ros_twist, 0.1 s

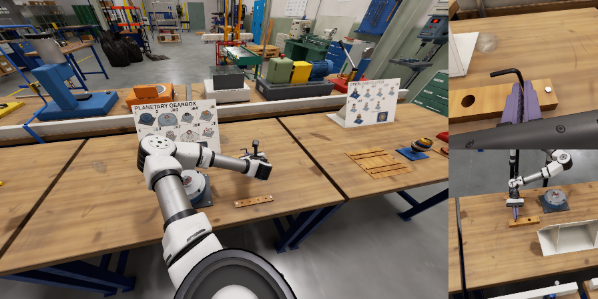R 816 -18 60, 84 22 -49, 34 -93 16, 5. Base. Camera 252 13 606, 72 12 -68, 16 -99 0

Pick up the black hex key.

twist: {linear: {x: 0.000, y: 0.000, z: 0.006}, angular: {x: 0.00, y: 0.00, z: 0.00}}
gripper: {position: 0.022}
cmd_vel: {linear: {x: 0.000, y: 0.000}, angular: {z: 0.00}}
